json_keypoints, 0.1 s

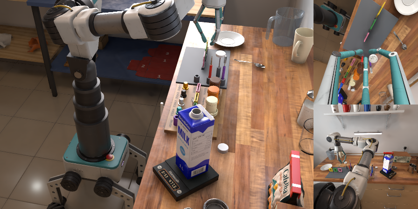R 523 33 1067, 0 0 -100, 100 -3 0, 22, tips 0 -17 199, 15 9 199, -15 9 199. Base. Camera 582 -1231 1770, -16 76 -63, 98 21 0
{"arm": {"points": [522.9, 33.1, 1186.6, 502.5, 33.6, 1066.5, 544.2, 32.3, 1066.7], "thumb": [0.0, -17.1, 199.4], "index": [14.9, 8.9, 199.5], "middle": [-15.0, 8.5, 199.4]}, "base": [0.0, 0.0, 0.000]}

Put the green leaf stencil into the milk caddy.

{"arm": {"points": [511.6, 101.2, 1171.6, 491.0, 101.4, 1051.5, 532.9, 100.8, 1051.7], "thumb": [0.0, -17.5, 200.0], "index": [15.2, 9.2, 199.6], "middle": [-14.7, 8.9, 199.6]}, "base": [0.0, -0.1, 0.000]}
